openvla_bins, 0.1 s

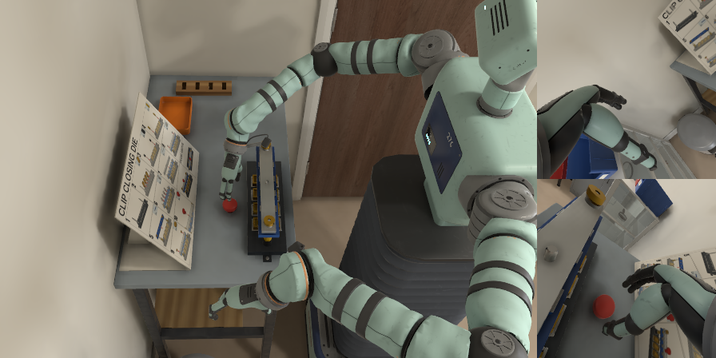R -104 25 1372, -4 62 79, -37 72 -59, 60, tips 13 3 104, 20 75 105, 6 76 105. L -50 251 908, -5 61 79, 100 1 6, 81, tips 13 10 103, 18 -89 104, 3 -90 105. Base. Camera 1195, 5 -61 -79

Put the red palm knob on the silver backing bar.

127 135 132 128 123 121 191 128 128 128 128 128 128 128 128 128 128 128 128 128 128 128 255 128 128 128 128 128 128 128 128 128 128 128 128
